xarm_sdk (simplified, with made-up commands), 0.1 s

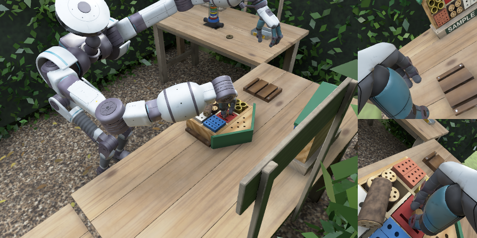R 904 24 92, -2 1 -100, 0 100 1, 10, tips 22 42 154, 30 72 155, 5 72 155. L 941 471 244, 0 0 -100, -95 30 0, 51, tips 21 -23 153, 30 -94 155, 6 -94 154. Camera 1230 -882 940, -40 62 -68, 87 49 -7
right.set_servo_cartesian([904.4, 24.5, 91.9, 179.5, -1.2, 179.9])
right.set_gripper_position(70)
right.move_thumb(21.9, 41.6, 153.7)
right.move_index(30.2, 72.1, 155.0)
right.move_middle(4.9, 71.5, 155.2)
left.set_servo_cartesian([940.6, 470.6, 244.0, -179.8, 0.2, -107.6])
left.set_gripper_position(361)
left.move_thumb(21.2, -22.5, 152.9)
left.move_index(30.2, -93.6, 154.8)
left.move_middle(5.6, -93.5, 154.4)

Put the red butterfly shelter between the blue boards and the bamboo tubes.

right.set_servo_cartesian([904.4, 24.6, 92.9, 179.5, -1.2, 179.9])
right.set_gripper_position(78)
right.move_thumb(21.9, 40.6, 153.7)
right.move_index(30.2, 72.7, 154.4)
right.move_middle(4.9, 72.1, 154.6)
left.set_servo_cartesian([940.5, 470.6, 244.0, -179.8, 0.2, -107.6])
left.move_thumb(21.3, -22.2, 152.9)
left.move_index(30.2, -93.6, 154.7)
left.move_middle(5.6, -93.6, 154.3)
